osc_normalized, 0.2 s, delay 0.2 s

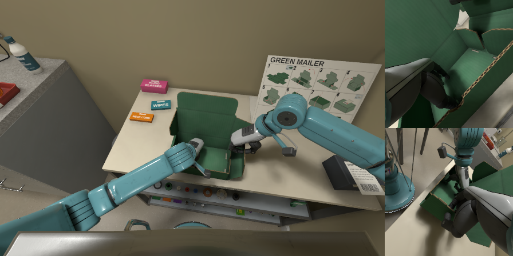R 376 -176 116, -4 -22 -97, 21 95 -22, 0, tips 18 36 105, 20 50 106, 6 47 68. L 405 -17 17, 0 -1 -100, -94 34 -1, 40, tips 14 -9 124, 15 -84 125, 6 -44 74. Base. Head 0 54. Camera 117 0 624, 58 0 -81, 0 -100 0

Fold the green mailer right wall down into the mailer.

[0.026, 0.143, -0.011, -0.115, 0.017, 0.009, 1.00, 0.000, 0.000, 0.000, 0.000, 0.000, 0.000, 0.000, 0.000, 0.000, 0.000, 0.000, 0.000, 0.000, 0.000, 0.000, 0.65, 0.000, 0.000, 0.000, 0.007, 0.007, -0.001, 0.000, 0.000, 0.000, 0.000, 0.000, 0.000, 0.000, 0.000]
